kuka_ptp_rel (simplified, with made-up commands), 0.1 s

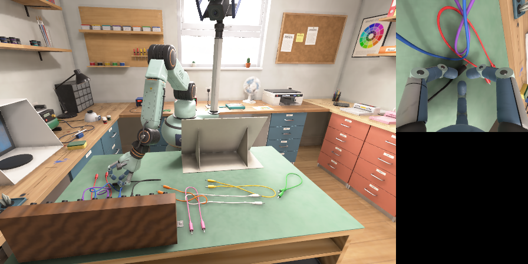R joints 21 48 105 -87 31 -157, 453 -333 841, 7 -61 -79, -81 -50 32, 19, tips 0 -18 132, 15 9 132, -16 9 132. Torso joints 307. Base. Camera 1141 -69 1339, -92 12 -38, 13 99 1

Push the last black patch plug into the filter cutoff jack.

PTP_REL {A1 -0.01, A2 0.65, A3 -0.34, A4 -0.51, A5 0.00, A6 0.60}
